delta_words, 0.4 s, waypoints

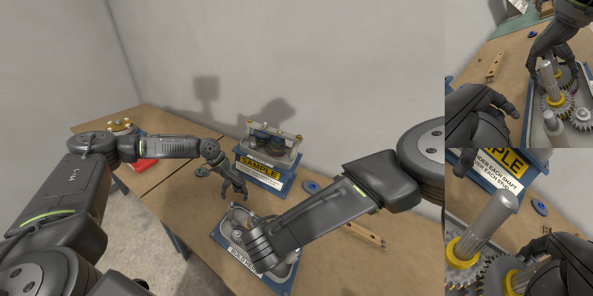R 143 507 186, 0 100 0, 73 0 68, 68, tips 13 -2 105, 20 79 106, 6 79 105, -9 36 47, -18 35 42. L 42 460 303, -4 95 -30, -99 0 12, 40, tips 13 -3 105, 13 -75 105, 5 -36 62, -9 -34 55, -18 -33 50. Base. Camera 576, 0 62 79, 100 0 0

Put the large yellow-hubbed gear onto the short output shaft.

R down 1 near 1 tipaway 0 close 15t501532499i499485500m500484499r500500500l500500500 L right 0 tipaway 0 open 3t500503500i502495500m499498511r500500500l500500499 B500500500
